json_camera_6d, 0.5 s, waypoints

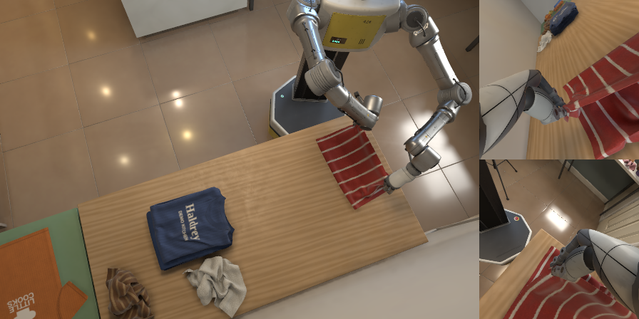R 568 -177 1697, -36 42 84, 86 -21 47, 0, tips 17 41 135, 27 51 135, 7 53 137, -11 51 132. L 669 123 1593, 4 45 89, 87 -45 18, 0, tips 17 -40 134, 23 -54 135, 6 -47 133, -11 -51 131. Base. Camera 2459, 0 -33 -94
{"right": {"position": [0.568, -0.177, 1.697], "rotation": [-0.372, -0.884, 0.284, 0.858, -0.210, 0.470], "gripper": 0.000, "thumb": [0.017, 0.041, 0.135], "index": [0.027, 0.051, 0.135], "middle": [0.007, 0.053, 0.137], "ring": [-0.011, 0.051, 0.132]}, "left": {"position": [0.669, 0.123, 1.593], "rotation": [-0.485, -0.771, 0.413, 0.873, -0.452, 0.183], "gripper": 0.000, "thumb": [0.017, -0.040, 0.134], "index": [0.023, -0.054, 0.135], "middle": [0.006, -0.047, 0.133], "ring": [-0.011, -0.051, 0.131]}, "base": [0.000, 0.000, 0.000]}

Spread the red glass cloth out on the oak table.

{"right": {"position": [0.588, -0.175, 1.728], "rotation": [-0.370, -0.884, 0.285, 0.826, -0.172, 0.537], "gripper": 0.000, "thumb": [0.020, 0.067, 0.126], "index": [0.022, 0.040, 0.130], "middle": [0.006, 0.045, 0.132], "ring": [-0.011, 0.052, 0.131]}, "left": {"position": [0.691, 0.128, 1.623], "rotation": [-0.485, -0.786, 0.382, 0.874, -0.453, 0.178], "gripper": 0.000, "thumb": [0.019, -0.061, 0.125], "index": [0.021, -0.040, 0.130], "middle": [0.006, -0.045, 0.132], "ring": [-0.011, -0.052, 0.131]}, "base": [0.000, 0.000, 0.000]}
